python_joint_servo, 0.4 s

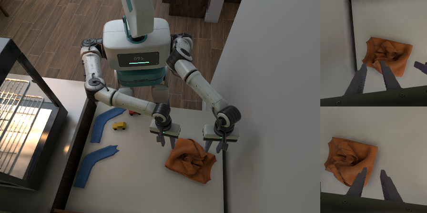R joints 102 -6 -94 60 -84 80 -90, 537 113 837, 18 13 -97, -39 -90 -19, 39. L joints 124 -17 127 58 54 83 142, 607 297 926, 13 -3 -99, -14 -99 1, 40. Torso joints 195. Base. Camera 882 26 1829, -49 6 -87, 9 100 1
right.servo_j([1.776, -0.113, -1.649, 1.043, -1.459, 1.393, -1.567])
right.gripper.move(0.039)
left.servo_j([2.166, -0.293, 2.216, 1.014, 0.948, 1.443, 2.473])
left.gripper.move(0.040)
torso.move(0.195)
base.move(0.000, 0.000, 0.000)

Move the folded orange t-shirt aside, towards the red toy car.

right.servo_j([1.758, -0.159, -1.664, 0.988, -1.467, 1.386, -1.507])
left.servo_j([2.243, -0.262, 2.328, 1.066, 0.804, 1.432, 2.504])
